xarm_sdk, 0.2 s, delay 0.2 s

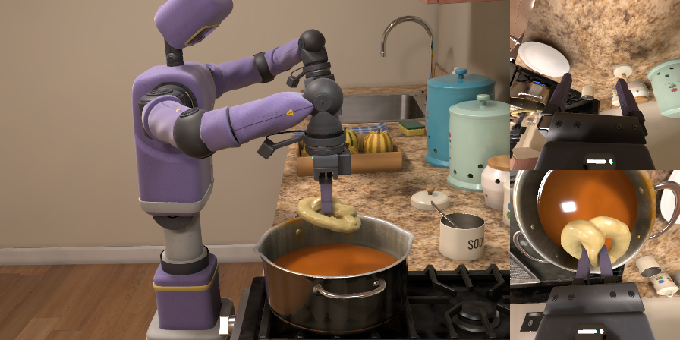R 364 -403 205, 0 1 -100, -3 100 1, 14. L 362 156 228, 16 -20 -97, 77 63 0, 68. Camera 378 -1395 591, -12 94 -31, 99 11 -7
right.set_servo_cartesian([364.0, -403.2, 205.1, 179.4, 0.1, -178.6])
right.set_gripper_position(170)
left.set_servo_cartesian([361.6, 155.9, 228.0, -179.8, 14.9, 129.4])
left.set_gripper_position(849)

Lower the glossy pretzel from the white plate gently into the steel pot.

right.set_servo_cartesian([366.0, -414.2, 148.1, 180.1, 0.1, -178.6])
right.set_gripper_position(154)
left.set_servo_cartesian([361.6, 156.2, 227.8, -179.8, 14.9, 129.4])
